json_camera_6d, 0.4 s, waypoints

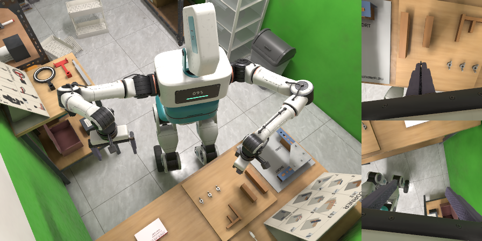R -253 132 1118, -1 54 84, -98 18 -12, 128. L 270 228 1278, -1 55 84, -62 65 -43, 3. Base. Camera 1312, 1 -54 -84
{"right": {"position": [-0.253, 0.132, 1.118], "rotation": [0.215, 0.825, -0.523, -0.977, 0.178, -0.121], "gripper": 0.128}, "left": {"position": [0.270, 0.228, 1.278], "rotation": [0.781, 0.528, -0.333, -0.624, 0.651, -0.432], "gripper": 0.003}, "base": [0.000, 0.000, 0.000]}

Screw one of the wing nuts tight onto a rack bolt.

{"right": {"position": [-0.253, 0.132, 1.118], "rotation": [0.215, 0.825, -0.523, -0.977, 0.177, -0.122], "gripper": 0.128}, "left": {"position": [0.362, 0.190, 1.302], "rotation": [0.985, 0.149, -0.085, -0.171, 0.830, -0.530], "gripper": 0.000}, "base": [0.000, 0.000, 0.000]}
